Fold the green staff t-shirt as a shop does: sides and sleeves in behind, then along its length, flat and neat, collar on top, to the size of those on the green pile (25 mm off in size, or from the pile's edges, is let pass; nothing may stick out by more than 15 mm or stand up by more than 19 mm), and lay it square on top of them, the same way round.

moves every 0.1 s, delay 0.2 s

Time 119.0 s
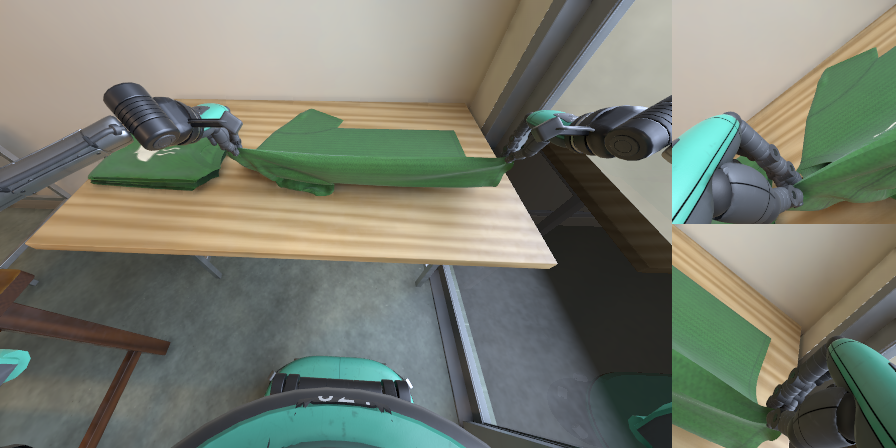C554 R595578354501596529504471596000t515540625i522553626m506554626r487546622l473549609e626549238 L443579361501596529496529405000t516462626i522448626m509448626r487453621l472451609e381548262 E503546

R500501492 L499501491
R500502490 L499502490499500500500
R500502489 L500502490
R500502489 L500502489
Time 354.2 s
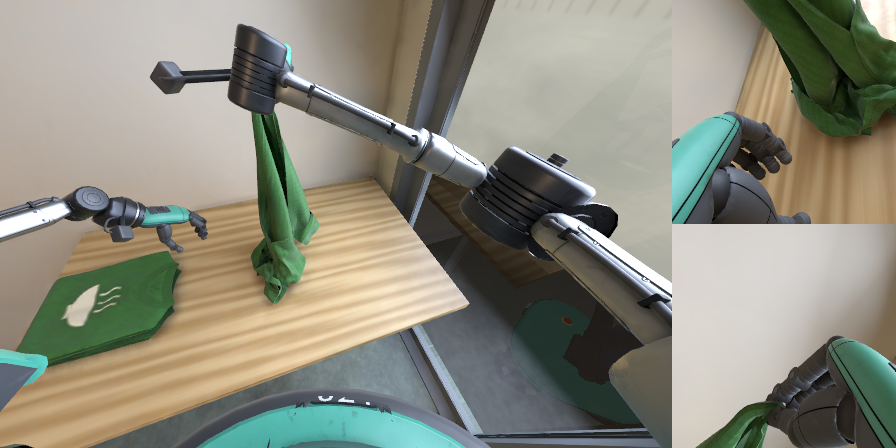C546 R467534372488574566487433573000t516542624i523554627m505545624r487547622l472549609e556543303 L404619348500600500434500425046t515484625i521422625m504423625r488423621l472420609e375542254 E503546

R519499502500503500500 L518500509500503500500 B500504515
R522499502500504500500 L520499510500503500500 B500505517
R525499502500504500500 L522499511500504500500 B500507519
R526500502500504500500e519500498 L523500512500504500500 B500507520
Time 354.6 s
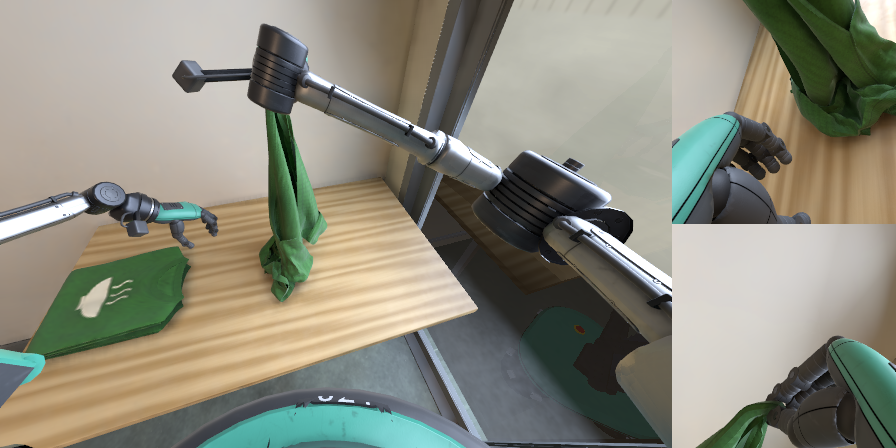C546 R475534373491574566490433574000t516542624i523554627m505545624r487547622l472549609e561545303 L411619352500600500431500428046t515484625i521422625m504423625r488423621l472420609e376545258 E503546

R527500502500504500500 L525500512501504500500 B500507522
R529499502500505500500 L527499512501504500500 B500507523
R531499501500505500500 L530499512500505500500 B500508524
R532499500500505500500 L530499512500505500500 B500508524
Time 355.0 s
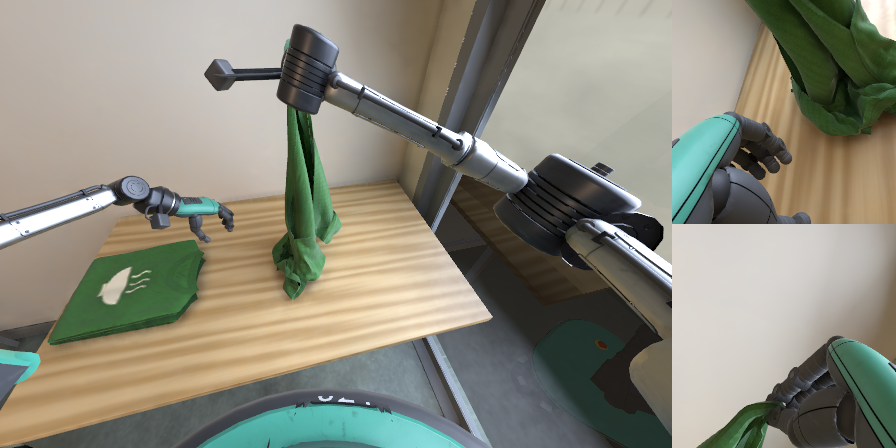C546 R487534374494574567495433574000t516542624i523554627m505545624r487547622l472549609e569545302 L421619357500600500426500432046t515484625i521422625m504423625r488423621l472420609e380548264 E503546

R533500500500505500500 L530500512500505500500 B500508525
R533500500500505500500e522499494 L531500511500505500500 B501508525
R533500499500505500500 L532500510500505500500 B501509525
R533499498500505500500 L532500510500505500500e513504518 B500509525
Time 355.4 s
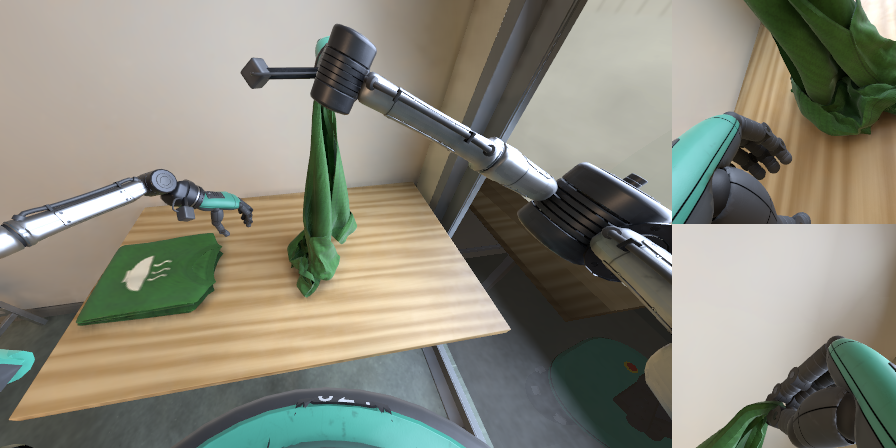C546 R500534374499574567500433574000t516542624i523554627m505545624r487547622l472549609e577547300 L434619362500600500422500438046t515484625i521422625m504423625r488423621l472420609e384552272 E503546

R532500498500505500500 L531499510500505500500e514503518 B500508525
R531499497500505500500 L530499508500505500500e515504518 B500507525
R531498496500505500500 L530499507501504500500e515505516 B500508524
R530500496499505500500 L530500507501504500500e514504515 B500508523
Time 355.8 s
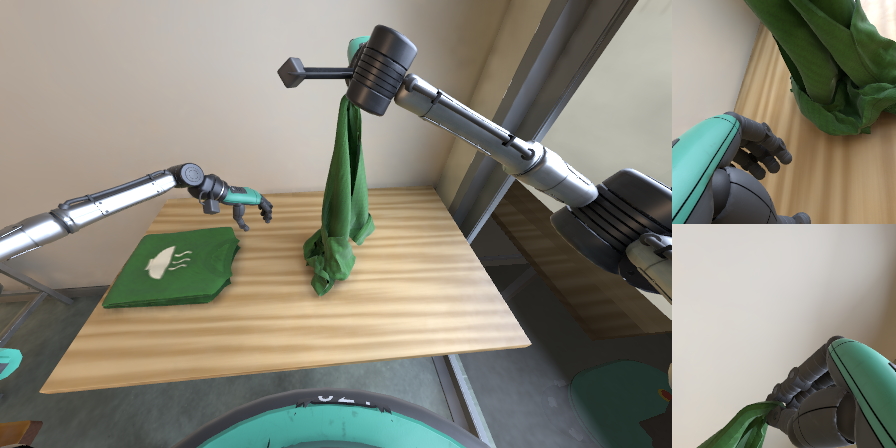C546 R513534373503574567505433574000t516542624i523554627m505545624r487547622l472549609e586547296 L446618366500600500417500444046t515484625i521422625m504423625r488423621l472420609e390554280 E503546

R528499496500505500500 L528500507500504499500 B500507521
R525500496500504499500 L525501506500504499500 B500506520
R524499497500504500500 L524499505500504500500 B500506519
R522499496500503500500 L522498503500503500500 B500506518
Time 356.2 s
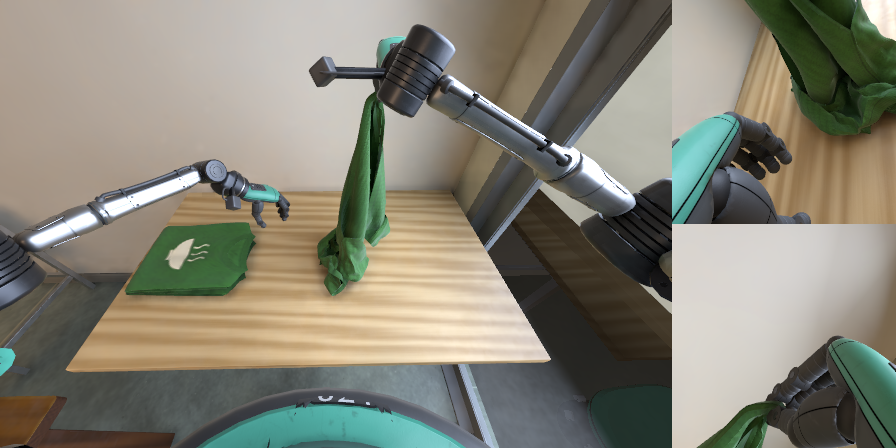C546 R525534372508574567509433574000t516542624i523554627m505545624r487547622l472549609e593548292 L458619369501600500414500448046t515484625i521422625m504423625r488423621l472420609e396556286 E503546

R520499496500503500500 L520499503500503500500 B500505516
R517499496500503500500 L517500503501503500500 B500505513
R514500496 L515500502 B500504511
R512500497500502500500e509497494 L512500502500501500500 B500503509
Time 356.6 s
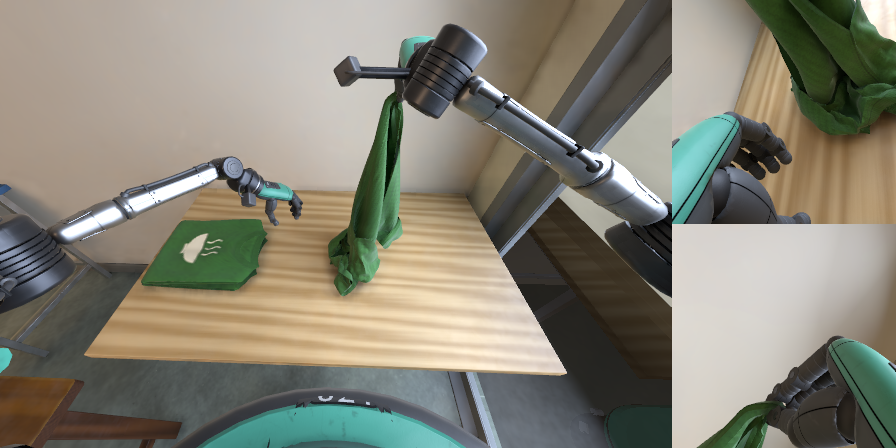C546 R533534370511574566513433573000t516542624i523554627m505545624r487547622l472549609e598548289 L466618370500600500412500453046t515484625i521422625m504423625r488423621l472420609e401557290 E503546

R509499498 L509499501500501500500 B500502508
R507498499500501500500 L506499500500501500500 B500501505
R503500499 L504500500
R501500499
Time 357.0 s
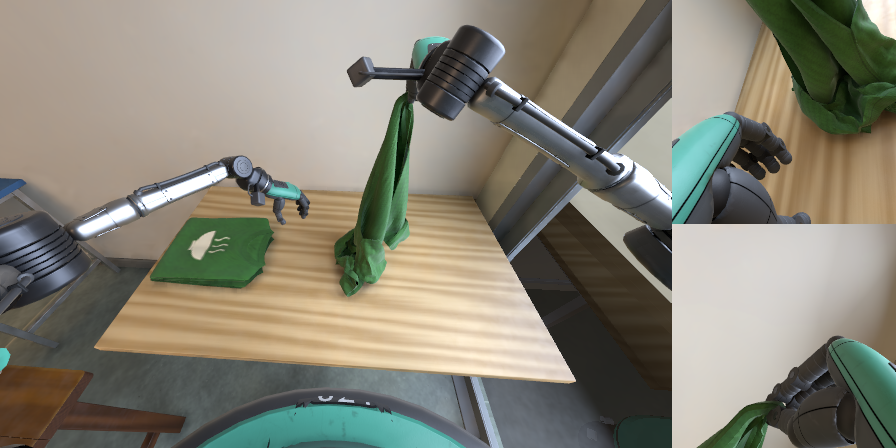C546 R537534370512574566514433573000t516542624i523554627m505545624r487547622l472549609e601547287 L470618371500600500411500454046t515484625i521422625m504423625r488423621l472420609e403557291 E503546

hold
hold
hold
hold
hold
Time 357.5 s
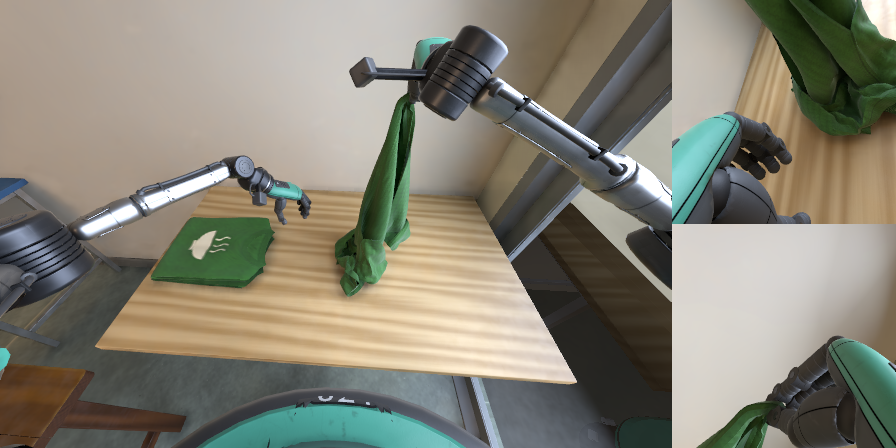C546 R537534369512574566514433573000t516542624i523554627m505545624r487547622l472549609e601548287 L470618371500600500411500454046t515484625i521422625m504423625r488423621l472420609e404557291 E503546

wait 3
R496504498499499500500 L493499498
R492509497497499501500 L486497496500499499500
R489513496496499501500 L480496494500498499500
R488513495496499501500 L478496494501498499500
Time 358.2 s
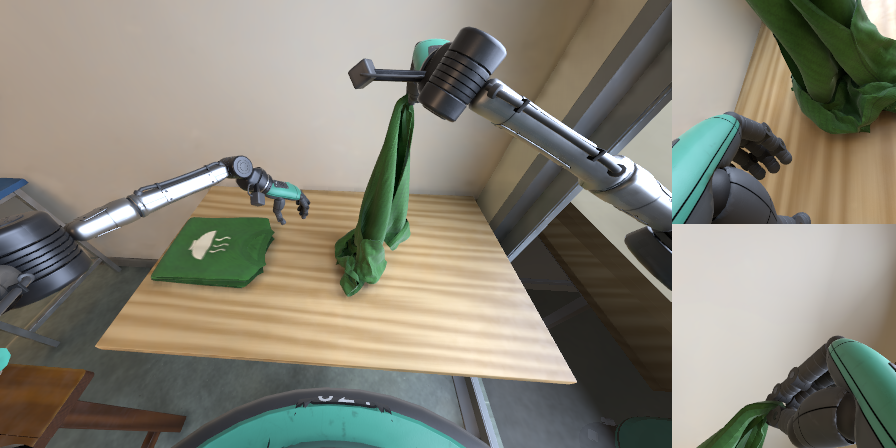C546 R536536369511576564514435574000t516542624i523554627m505545624r487547622l472549609e600548287 L467618370501600500411501454046t515484625i521422625m504423625r488423621l472420609e402557290 E503546

R487515495496498500500 L476497493501498499500
R487517495495498500500 L475497493501498499500
R486518494494498501500 L474496493500498499500
R485519494494498501500 L473496492500498499500
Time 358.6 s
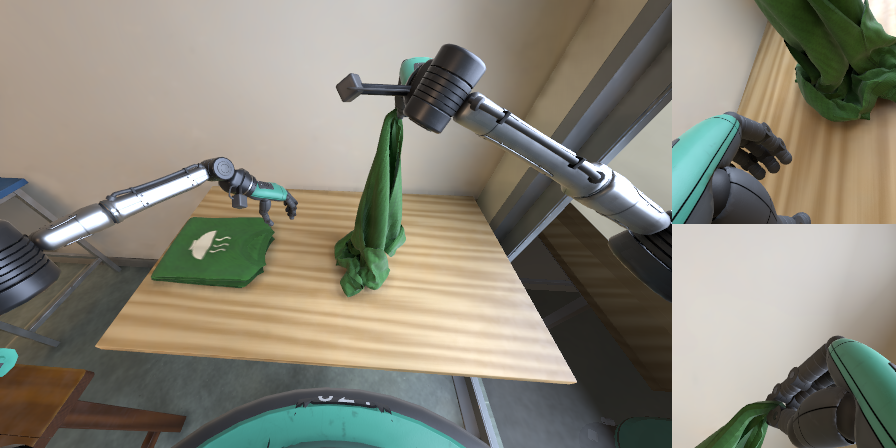C546 R531542367510580560512439579000t516542624i523554627m505545624r487547622l472549609e598550288 L458617368502600502413503451046t515484625i521422625m504423625r488423621l472420609e395556285 E503546

R483520494495498501500 L471497491500497499500
R482522493495497501500e493505503 L470496491501497499500
R482523492494497501500 L469496491501497499500
R482523492494497501500 L470497491
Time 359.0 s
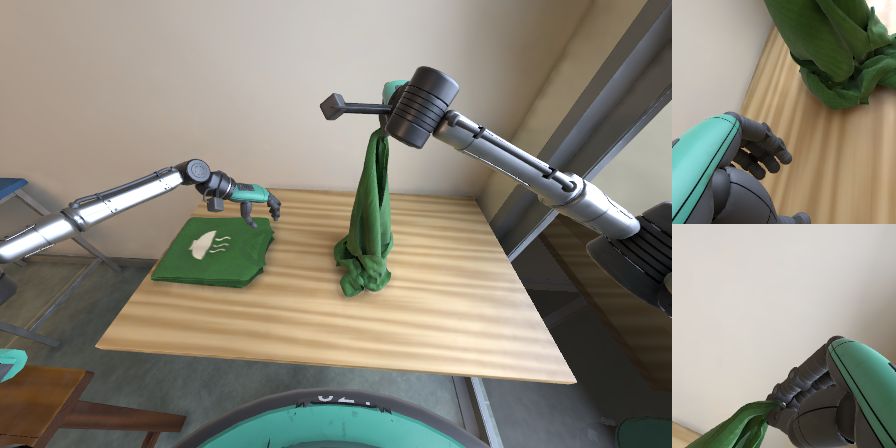C546 R524551364507584554511446583000t516542624i523554627m505545624r487547622l472549609e595553290 L447615364504600502415504448046t515484625i521422625m504423625r488423621l472420609e389554278 E503546

R481525492494497500500 L470497491500498499500
R481526492494497500500 L470497491500497499500
R480527491494497500500 L471497491501497499500
R480528491494497501500 L473498490501498499500e489490484
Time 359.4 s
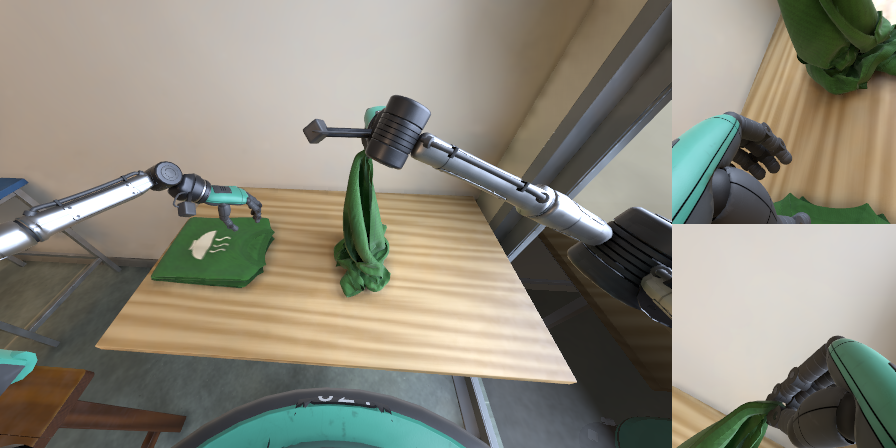C546 R516561361504588547507453588000t516542624i523554627m505545624r487547622l472549609e591557291 L434614361505600503417506445046t515484625i521422625m504423625r488423621l472420609e383552270 E503546

R479529490495496501500 L475498490500498499500
R479529490495496501500e490509501 L476498490500498499500
R479530490495496500500 L479499490500498499500
R480530490495497500500 L482499490501498499500
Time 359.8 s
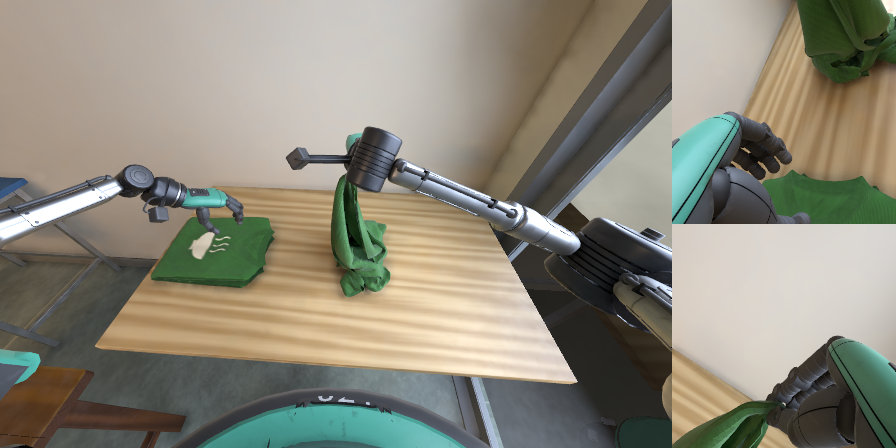C546 R508573357501592540503460592000t516542624i523554627m505545624r487547622l472549609e586562291 L424613357506600504419508442046t515484625i521422625m504423625r488423621l472420609e379548264 E503546

R479531489495496500500 L485500490501498499500
R478532489494496500500 L486500490
R478532489495496500500 L487500490500498500500
R478533489495496500500e487511499 L487501491500498499500
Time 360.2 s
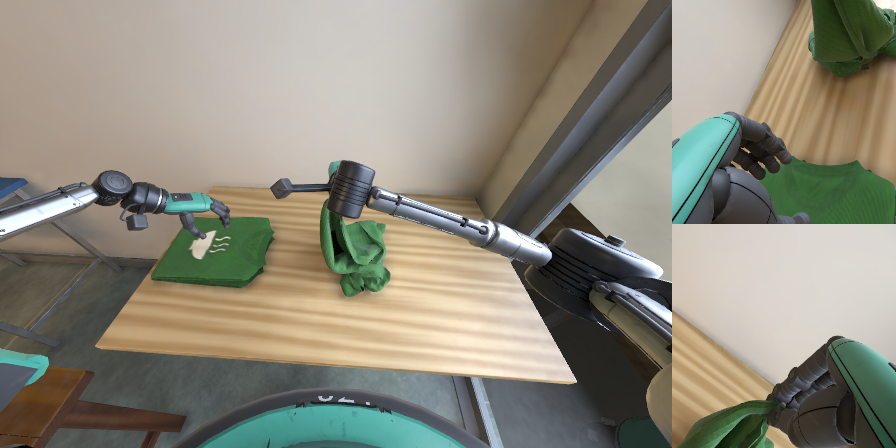C546 R499586352500595533498467594000t516542624i523554627m505545624r487547622l472549609e581567291 L417613353507600506420510440046t515484625i521422625m504423625r488423621l472420609e377546259 E503546

R479533489495496500500e488510499 L488501491
R478533488496496500500e487510498 L488502490500499499500
R478532488496496500500 L489502491501498500500
R478532488497496500500 L489503491501498500500
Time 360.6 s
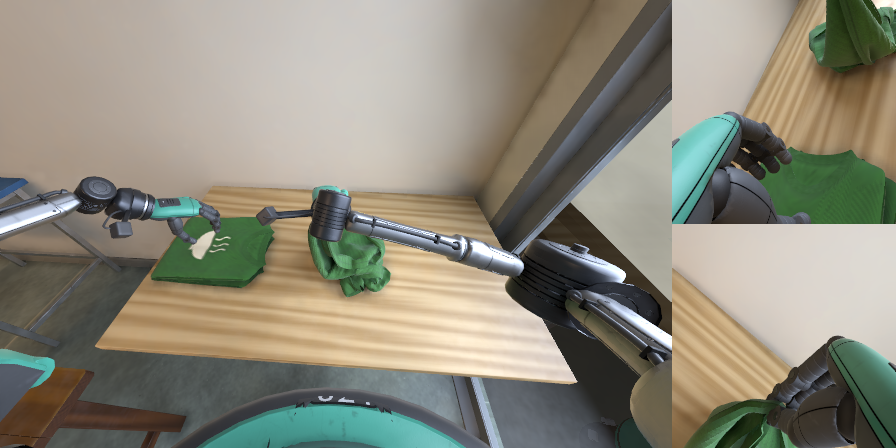C546 R490600348499597526493474596000t516542624i523554627m505545624r487547622l472549609e576571291 L412614349508599506422511438046t515484625i521422625m504423625r488423621l472420609e375543255 E503546

R479532488497496500500 L489504491
R479532487497495500500 L490503491500499499500
R479530488498495500500 L491504491
R479531487498496500500e486509496 L492505491500499499500
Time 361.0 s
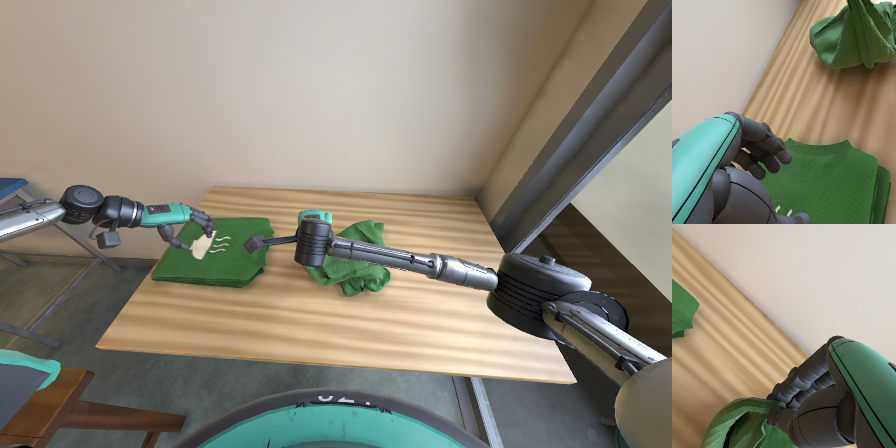C546 R481614343497598522487478597000t516542624i523554627m505545624r487547622l472549609e570576289 L407615346509599507423512437046t515484625i521422625m504423625r488423621l472420609e374541251 E503546

R480530488499496500500e486508496 L492505492501499500500
R480530488499496500500e486509495 L492505493501498500500
R481530487499496500500e486510494 L493505493
R482529488499496500500e486509494 L494505493
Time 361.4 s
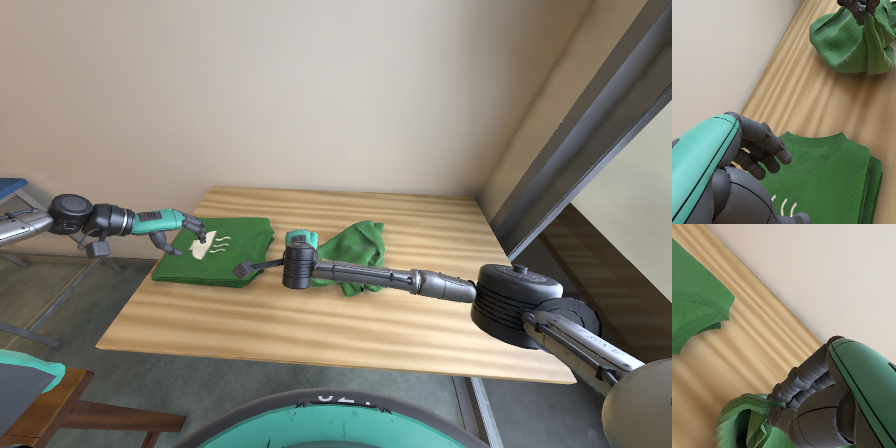C546 R473627338497598519481480596000t516542624i523554627m505545624r487547622l472549609e563580287 L404618342509599508425512436046t515484625i521422625m504423625r488423621l472420609e373539249 E503546

R482527488499495500500 L495505493
R483526489499495500500 L496506493500499499500
R483526488499496500500 L496506494
R483524489500496500500 L496506494
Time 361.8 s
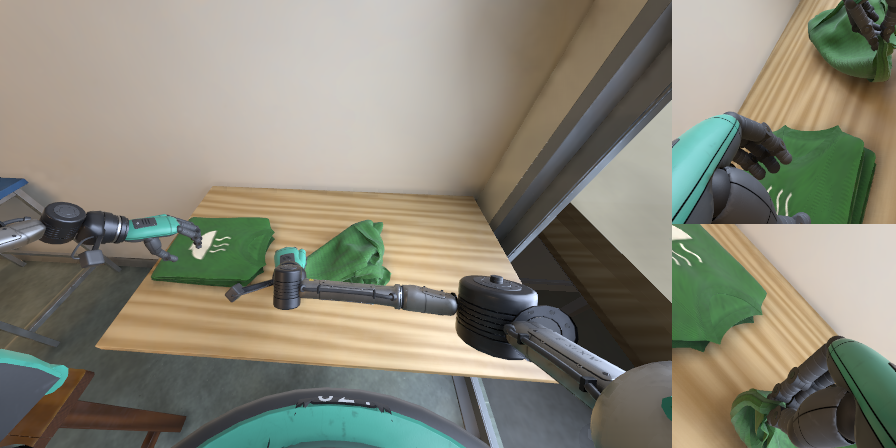C546 R465638333496598517475482595000t516542624i523554627m505545624r487547622l472549609e557584284 L402620340510599509425513435046t515484625i521422625m504423625r488423621l472420609e373538247 E503546

R484522489500496500500 L497506495
R485521491500496501500 L498506495
R485519491500496501500 L498505496
R485518492500497500500 L498505496
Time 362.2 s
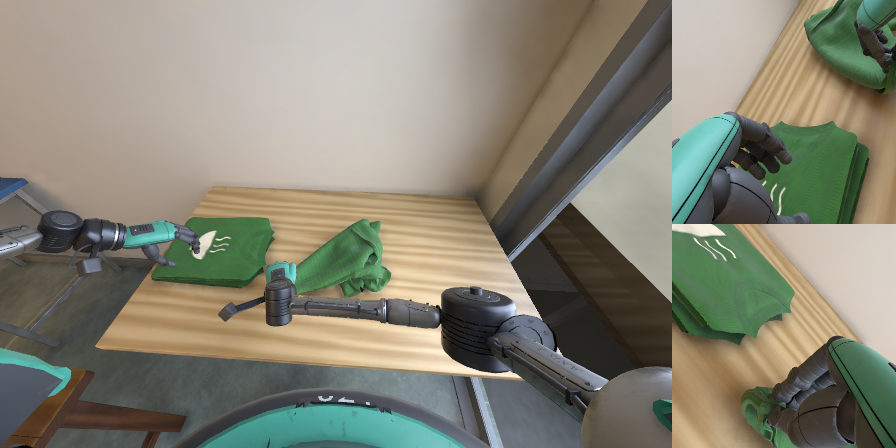C546 R458648328495598517470482594000t516542624i523554627m505545624r487547622l472549609e551587281 L401623338510599509426513434046t515484625i521422625m504423625r488423621l472420609e373538246 E503546

R486516492500497500500e486508488 L499505496
R486515492500497500500e487508488 L499505496
R488513493500497500500 L500504497
R489510494500497500500 L500504497
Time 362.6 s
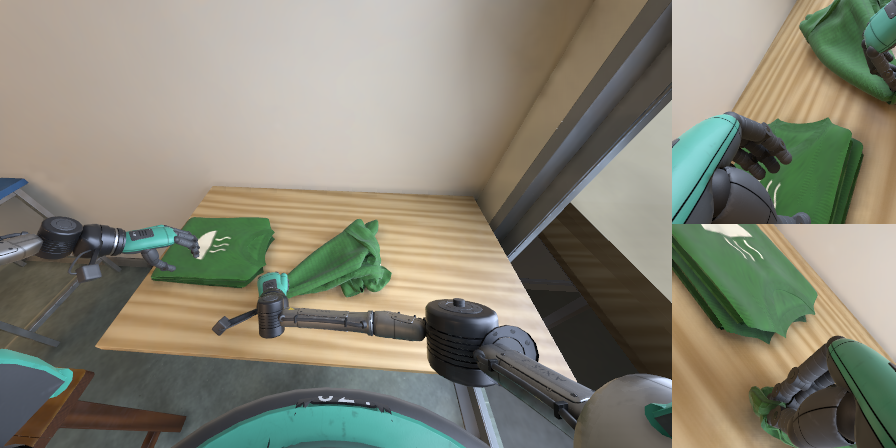C546 R453655325494598516466483592000t516542624i523554627m505545624r487547622l472549609e545590277 L400625336510599509426513434046t515484625i521422625m504423625r488423621l472420609e373538246 E503546

R494506496
L500501499
hold
hold
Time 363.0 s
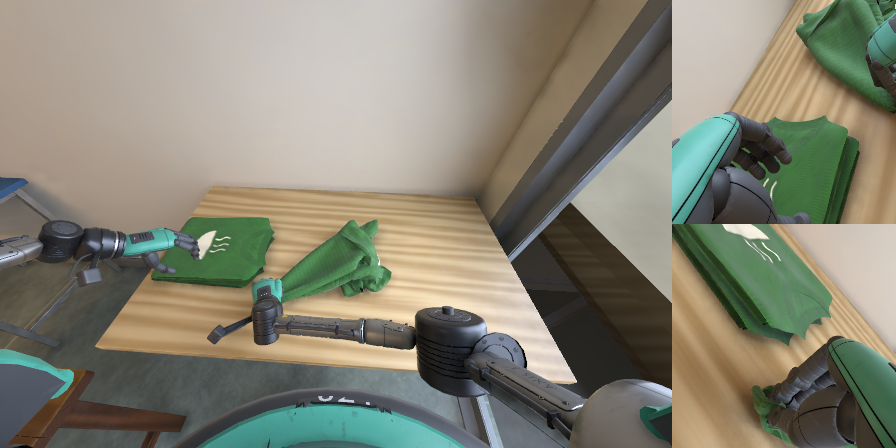C546 R449658324494598516463483591000t516542624i523554627m505545624r487547622l472549609e542590276 L400626335510599509426513434046t515484625i521422625m504423625r488423621l472420609e373538246 E503546

hold
hold
R500499501
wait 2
R500500500
hold
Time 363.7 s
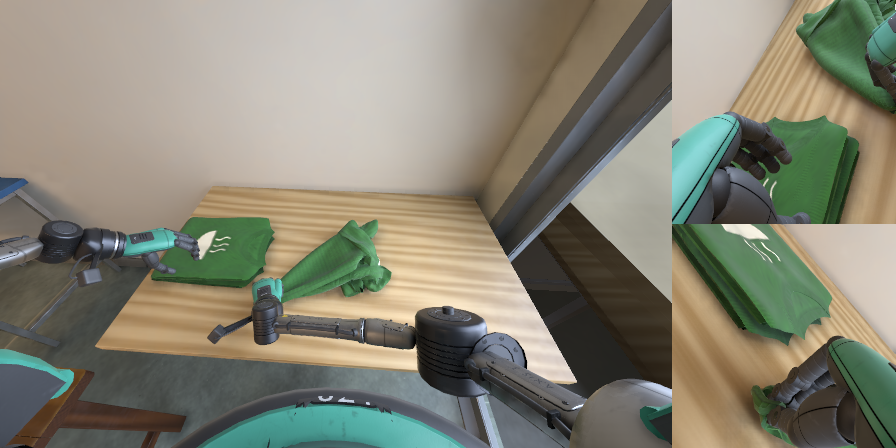C546 R450658324494598516464483591000t516542624i523554627m505545624r487547622l472549609e542590276 L400626335510599509426513434046t515484625i521422625m504423625r488423621l472420609e373538246 E503546

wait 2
Rt505541475l500501500
Rt503528485i497483492m500500498r499507501l498507501
Rt500499498i498504499m499512500r499517501l497518502
Rt498477500i497520499m499529501r499525500l499524501
Rt497471501i496521499m500528502r501518500l502522499
Rt498474501i497520498m500522501r502509499
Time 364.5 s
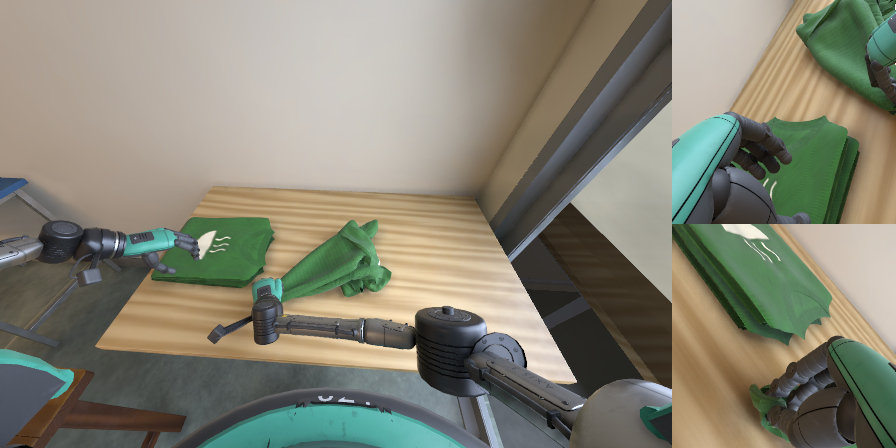C546 R449658324494598516464483591004t516539623i523560626m504557624r486563623l469565611e542590276 L400626335510599509426513434046t515484625i521422625m504423625r488423621l472420609e373538246 E503546

Rt500490500i499507499m500508500r501507499l502507499
Rt500499500m500502500
Rm500499500
Ri500499500
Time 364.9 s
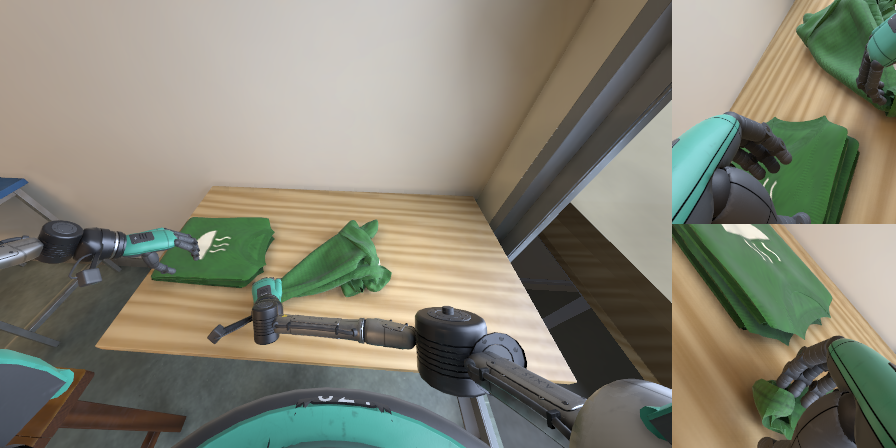C546 R449658324494598516463483591046t515516624i521577625m504577625r488575621l472579609e542590276 L400626335510599509426513434046t515484625i521422625m504423625r488423621l472420609e373538246 E503546

Rt500501500
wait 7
R502491501500501500500
R503483502
R505477503500502500500 L501500500
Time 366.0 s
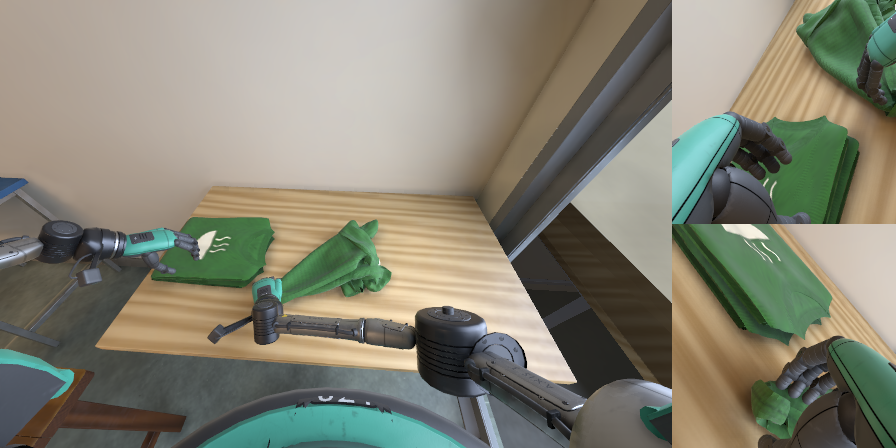C546 R450657324494598516464483592044t515517624i521577625m504576625r488577621l472579609e543590276 L400626335510599509426513434046t515484625i521422625m504423625r488423621l472420609e373538246 E503546

R507476504500503500500
R508476505500503500500 L502500500
R510478506500503500500e511494508 L502499500
R513479507500503500500 L503499500
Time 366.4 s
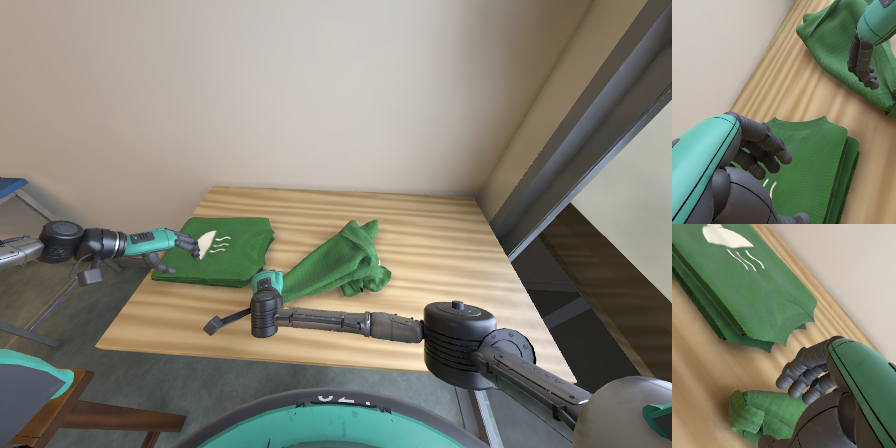C546 R452647326495598517467483593044t515517624i521577625m504576625r488577621l472579609e546589278 L400626335510599509426513434046t515484625i521422625m504423625r488423621l472420609e373538246 E503546

R516480509500504500500 L504499500
R520480512500504500500 L505500499
R524480513500504500500 L505500499501500500500
R528481515500503500500 L505500499
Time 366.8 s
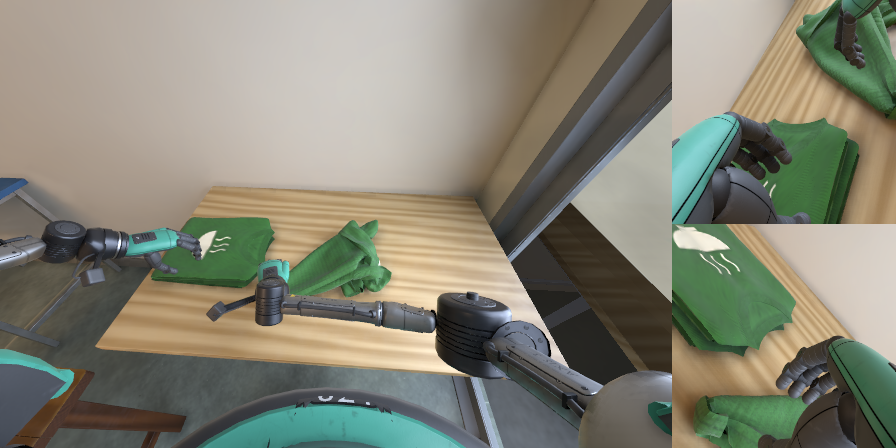C546 R459639329495598517472482594044t515517624i521577625m504576625r488577621l472579609e552587281 L402626335510599509426514434046t515484625i521422625m504423625r488423621l472420609e373538246 E503546

R531481517500504500500 L506500500
R535481520500504500500e528490507 L507500500
R537482521500504500500e529489507 L508500500
R540483523500504500500 L508500499
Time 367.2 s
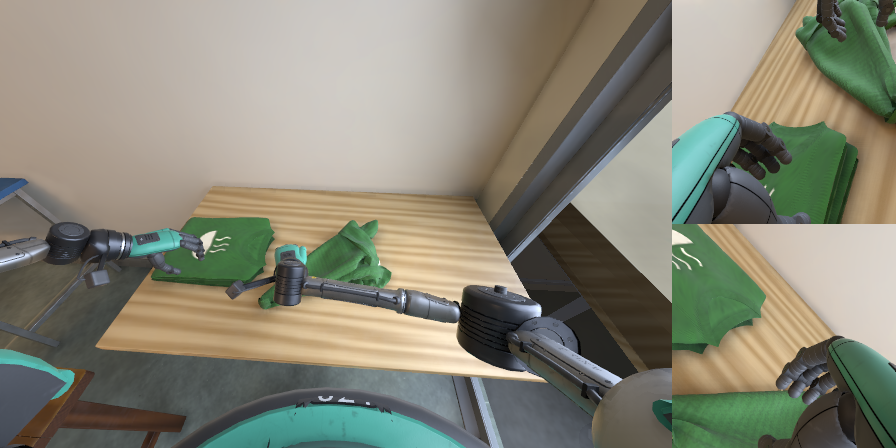C546 R471631336496598517477482596044t515517624i521577625m504576625r488577621l472579609e563585283 L404626335510599510426514434046t515484625i521422625m504423625r488423621l472420609e373538246 E503546

R541485524499504500500 L510500499
R542486526500504500500 L511500498499500500500
R541489526500504499500 L513502498
R540492526500504499500e524488500 L515503498499500501500
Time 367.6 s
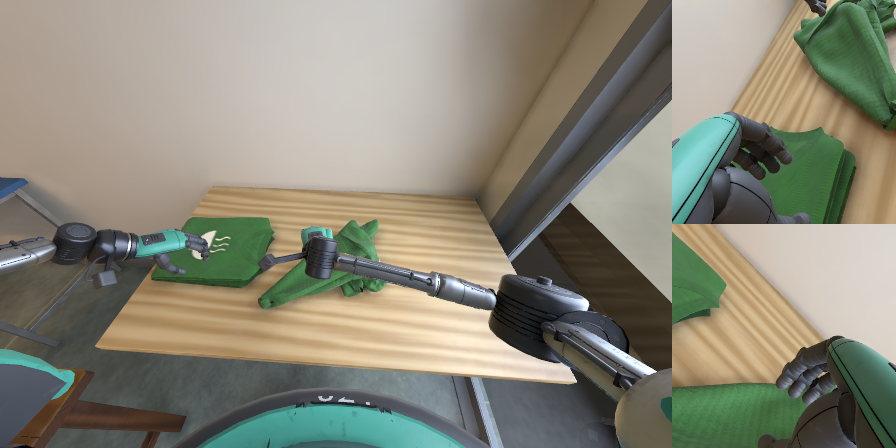C546 R488624346496598517482482597044t515517624i521577625m504576625r488577621l472579609e575581284 L408626335510599509426514434046t515484625i521422625m504423625r488423621l472420609e373538246 E503546

R539494526500504500500e521488500 L517504497
R537496527500505500500e518490499 L519504497499500501500
R534499526500505500500e514492499 L520505496499500502500
R532500526500504500500 L521505496499500502500
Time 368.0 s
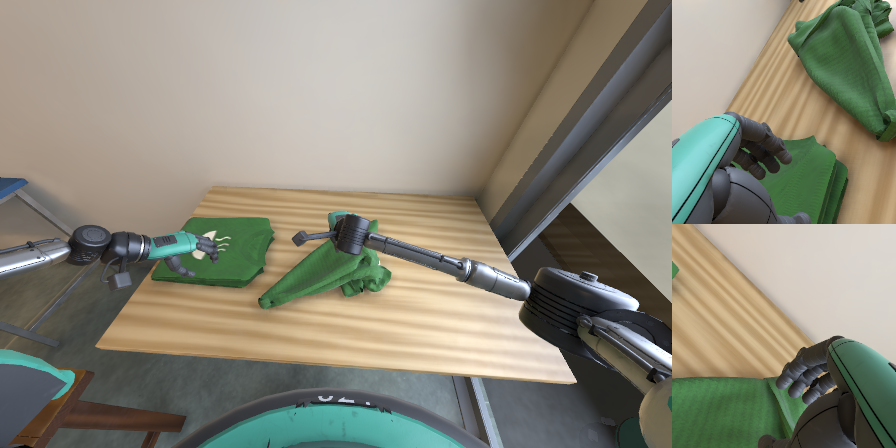C546 R504622357498598517488482598044t515517624i521577625m504576625r488577621l472579609e584576284 L414628333509599508426512434046t515484625i521422625m504423625r488423621l472420609e373539247 E503546

R532500527501504500500 L522505496499500502500
R530500528501504500500 L523506496498500501500
R529501528501504500500 L523506496498500501500
R528501527501504500500 L523506495499500502500
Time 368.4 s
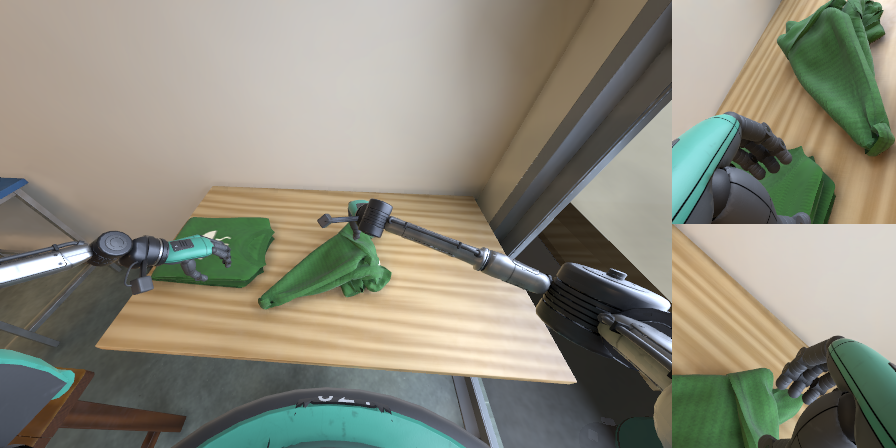C546 R517622368499598518494482598044t515517624i521577625m504576625r488577621l472579609e588574284 L423630332506600506425509434046t515484625i521422625m504423625r488423621l472420609e373541248 E503546

R527502526501504500500 L524507495499500502500
R525502526501503500500 L524507495498500502500
R524503526501503500500 L523507495
R522503524501503500500e497494506 L522506495499500502500
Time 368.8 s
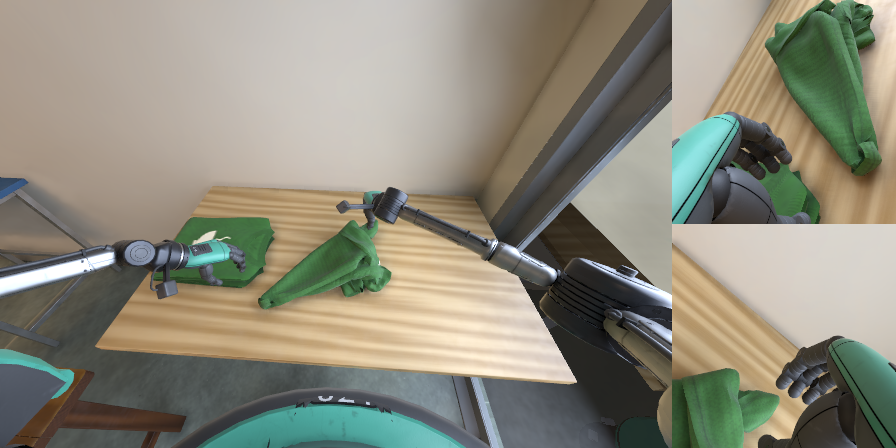C546 R528623379500598519499481598044t515517624i521577625m504576625r488577621l472579609e588572285 L433633330504600503425505434046t515484625i521422625m504423625r488423621l472420609e374544251 E503546

R520503523501503500500 L521506495498500502500
R518503521501503500500 L520505496
R517504519501503500500 L518505496499500501500
R515504517 L517505496499500501500
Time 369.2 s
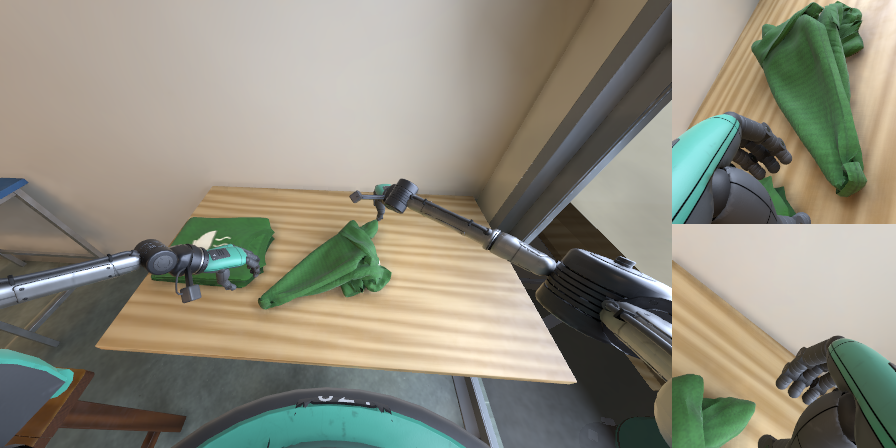C546 R536624389500598520503480598044t515517624i521577625m504576625r488577621l472579609e586570287 L441635328502600501425502434046t515484625i521422625m504423625r488423621l472420609e376548254 E503546

R512503515501502500500 L515504496499500501500
R508501510 L509502498
hold
hold
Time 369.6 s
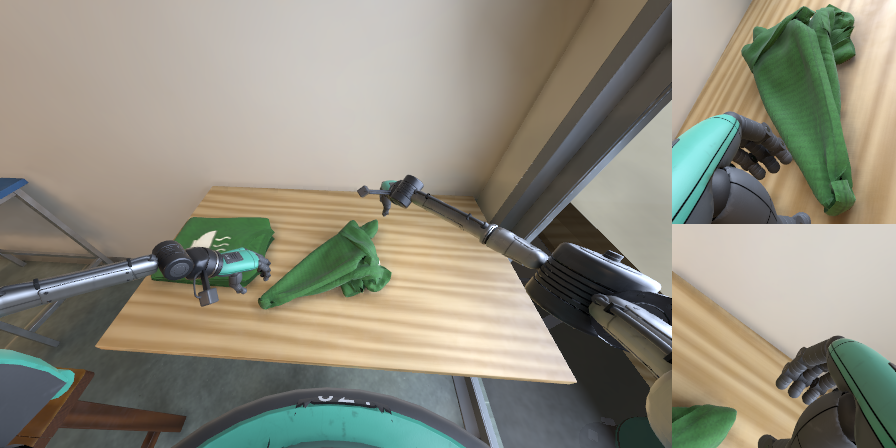C546 R541626395501598520506480598044t515517624i521577625m504576625r488577621l472579609e583569289 L447637326500600500425500434046t515484625i521422625m504423625r488423621l472420609e377551256 E503546

hold
R500500499
hold
R501502499500497500500
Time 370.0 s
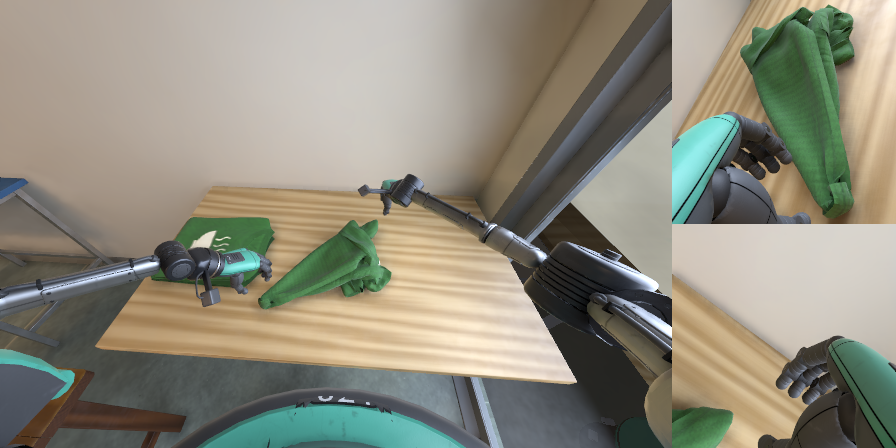C546 R541626395501598521506479598044t515517624i521577625m504576625r488577621l472579609e583569289 L447637326500600500425500434046t515484625i521422625m504423625r488423621l472420609e377551256 E503546

R502504498501494500500
R503506497501492500500
R504507496500491500500
R504508496500490500500
R504509496501489500500
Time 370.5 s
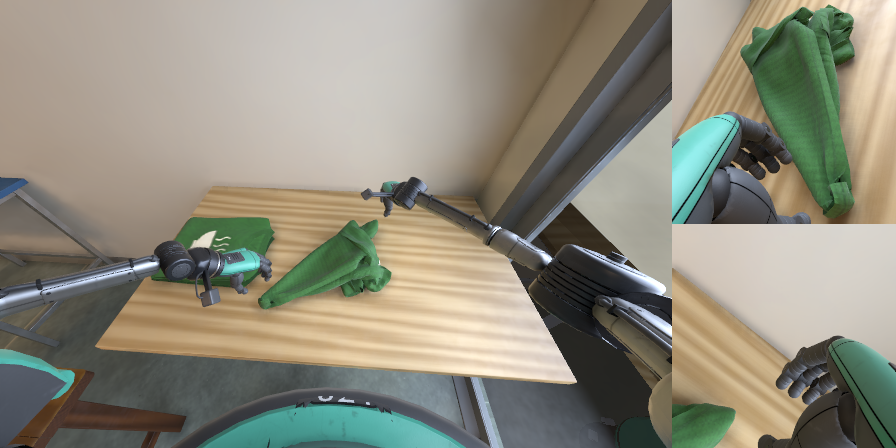C546 R542627394499598521498479598044t515517624i521577625m504576625r488577621l472579609e586570287 L447637326500600500425500434046t515484625i521422625m504423625r488423621l472420609e377551256 E503546

R505510496501488500500
R505510495500487500500
R505510495500486501500 L500500500
R504510495500486501500
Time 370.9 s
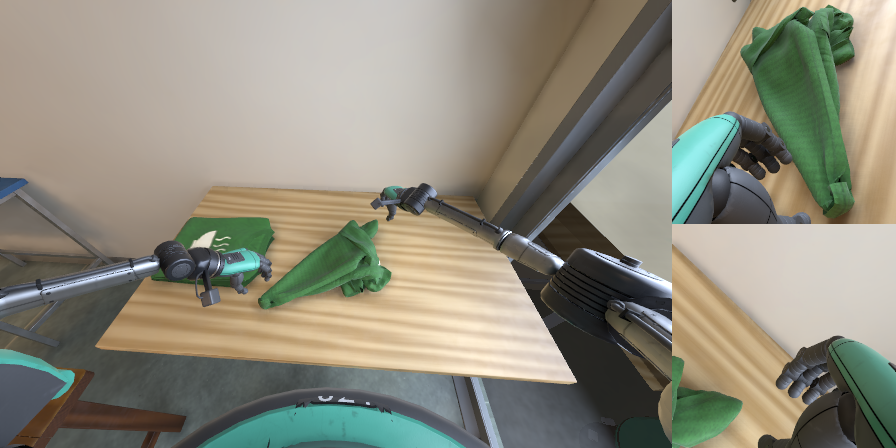C546 R543631393496598522482478596044t515517624i521577625m504576625r488577621l472579609e589569286 L447637326500600500425500434046t515484625i521422625m504423625r488423621l472420609e377551256 E503546

R505510495500486501500e506490502
R505510494501486500500e504491503
R506510495501486500500
R504510495500487500500
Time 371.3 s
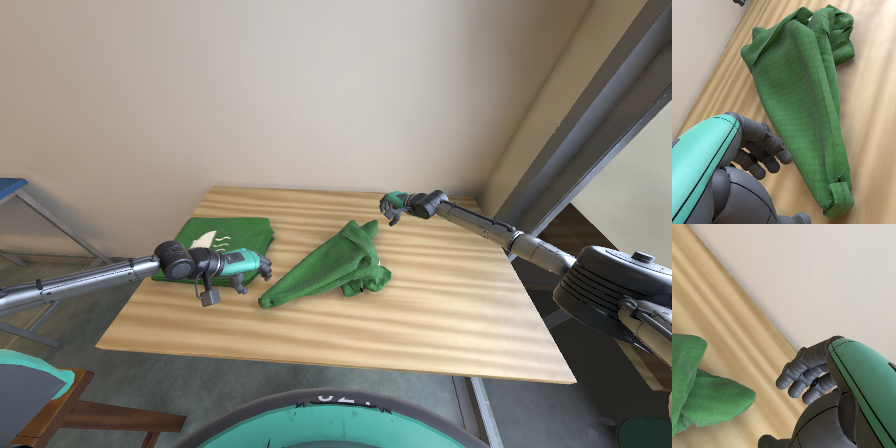C546 R545636391492597521463478590044t515517624i521577625m504576625r488577621l472579609e591566286 L447637326500600500425500434046t515484625i521422625m504423625r488423621l472420609e377551256 E503546

R504509496500487501500
R503509496500488501500
R504508496501489501500
R503507496501490500500
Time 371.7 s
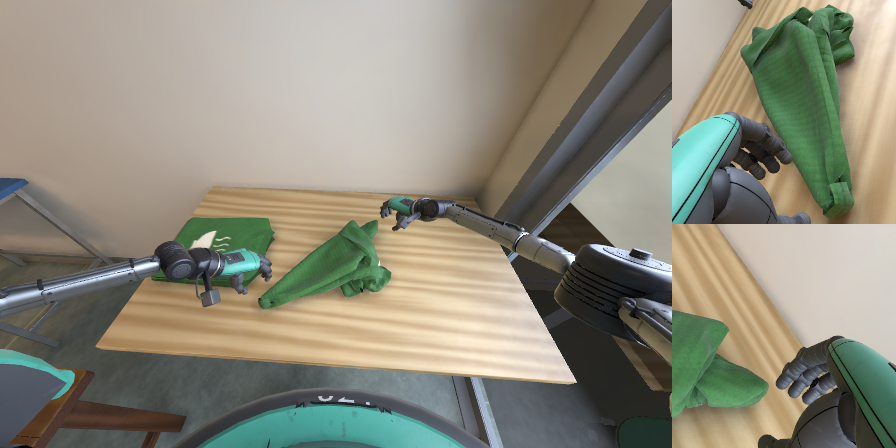C546 R547640389488597519448477582044t515517624i521577625m504576625r488577621l472579609e589569286 L447637326500600500425500434046t515484625i521422625m504423625r488423621l472420609e377551256 E503546

R503506496501491500500
R501505497500492500500
hold
hold
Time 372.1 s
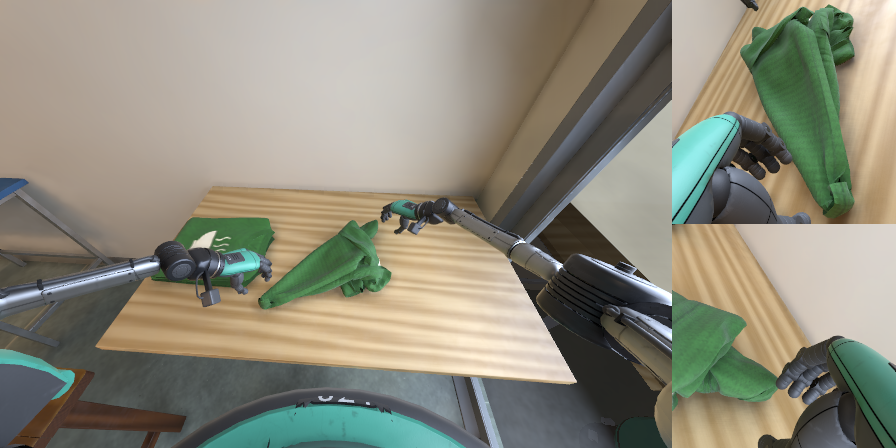C546 R548643387484597519437476574044t515517624i521577625m504576625r488577621l472579609e586572285 L447637326500600500425500434046t515484625i521422625m504423625r488423621l472420609e377551256 E503546

hold
R505496497501500501500 L500501500500497500500t500497500i500502500m500503500r500502500l500503500
R510493493 L501502499500494500500t500496499i500501500m500501500r500504500l500504500
R515491489502501501500 L502504499500492500500t501483497i500508499m500504499
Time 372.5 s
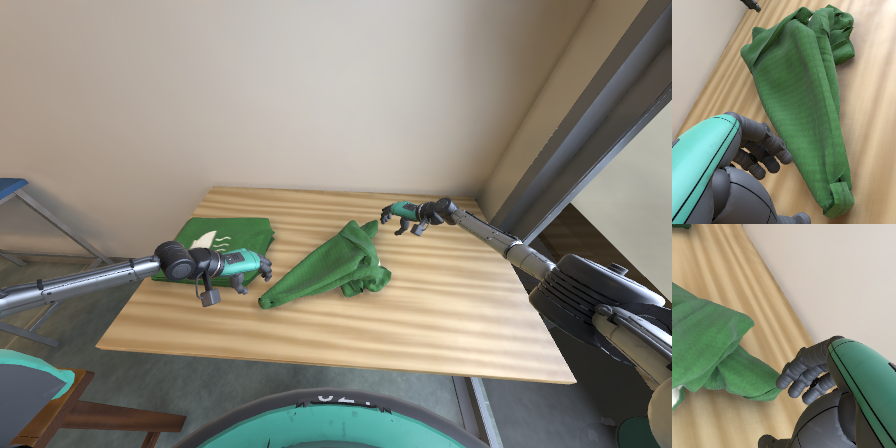C546 R548643387484597518435476572044t515517624i521577625m504576625r488577621l472579609e586573285 L447637326500600500425500434046t515484625i521422625m504423625r488423621l472420609e377551256 E503546

R516490487502502502500 L502505499500491500500t500498500i500503500m500502500
R518489486502502502500 L502505499500489500500t501490498i500506499m500504499
R520486486502501502500 L502505499500488500500t500506502i500499501m500501501
R521486484502501503500e527493480 L501507499500488500500t500505501
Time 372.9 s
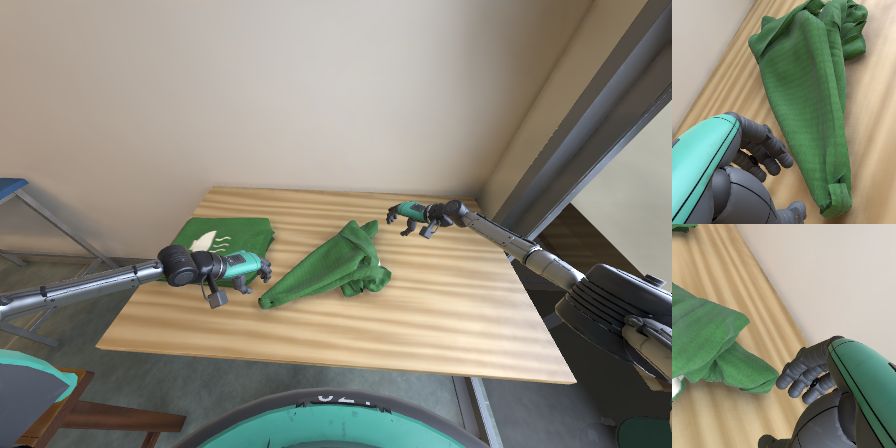C546 R554640383482596521437473573044t515517624i521577625m504576625r488577621l472579609e596572278 L447639326500600500434500425033t515475623i521428625m504426625r488426621l472424609e377553255 E503546

R522485483503501503500 L501507499500487500500
R523485483503502503500 L502507499501486500500
R524484483503502503500 L502506499501486500500e503507501
R524485483503502502500 L502507499500487500500
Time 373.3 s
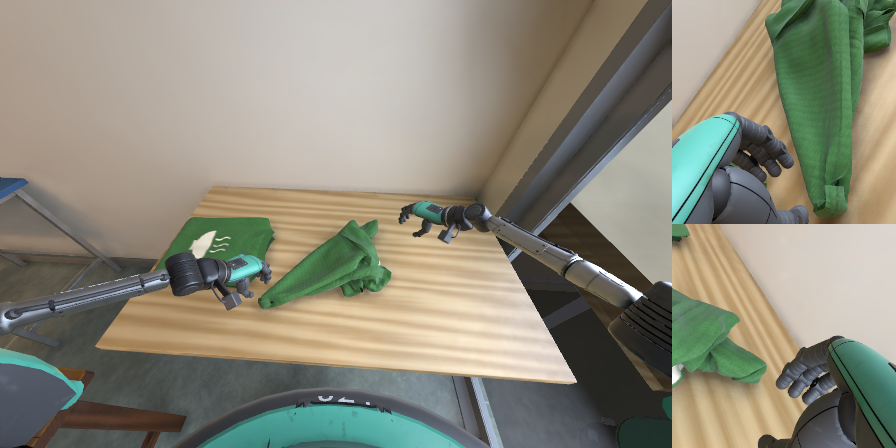C546 R563634376480595525439468573044t515517624i521577625m504576625r488577621l472579609e607569269 L448642326500600500448500414037t515479624i521427626m504427626r488426621l472424609e378556255 E503546

R522485483502501502500 L502507499500487500500
R521486484502501502500 L501507499500487500500
R520486485502501502500 L501507499500488501500
R519488486502501502500 L501506499500489501500
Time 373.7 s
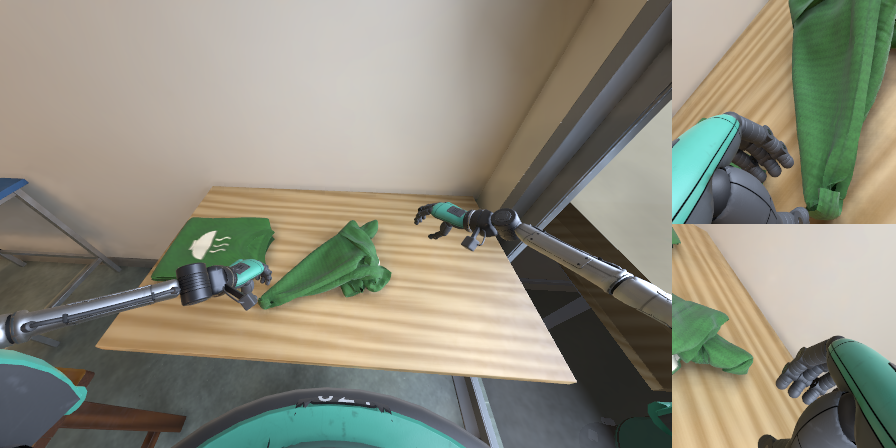C546 R572627370478593529442463573044t515517624i521577625m504576625r488577621l472579609e615566260 L449645326501600500465500406038t515480624i521427626m504427626r488426621l472424609e379560255 E503546

R517489487502501502500 L502505499500490500500
R515491489502501502500 L501504499500491500500
R512492491502501502500 L501503500500493500500
R507495495 L501502500500496500500
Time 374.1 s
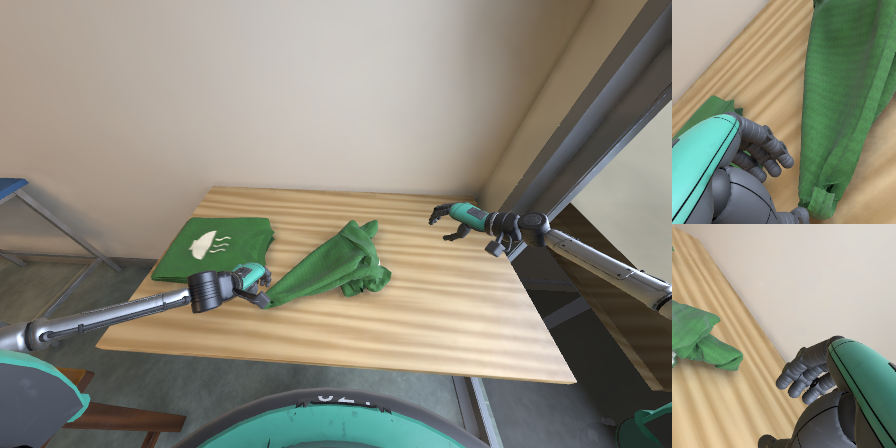C546 R580622364476591533445459573044t515517624i521577625m504576625r488577621l472579609e619564253 L449647325500600500480500402038t515480624i521427626m504427626r488426621l472424609e381563255 E503546

L500501500
hold
hold
L500503499500499500500
